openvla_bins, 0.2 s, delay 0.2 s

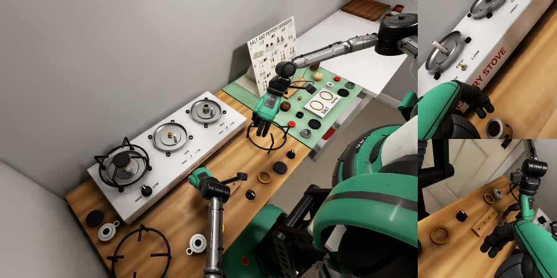R 212 -40 782, -1 59 81, -51 70 -51, 40, tips 15 19 125, 24 74 126, 7 75 126, -10 41 66, -21 39 59. L -15 179 784, -2 59 81, 42 74 -53, 41, tips 15 -19 124, 24 -75 125, 6 -75 125, -10 -41 66, -22 -39 59. Base. Camera 790, 2 -59 -81

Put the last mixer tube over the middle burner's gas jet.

128 128 128 128 128 128 106 128 128 128 128 128 128 128 128 128 128 128 128 128 128 128 128 130 131 128 128 128 111 128 128 128 128 128 128 128 128 128 128 128 128 128 128 128 128 128 128
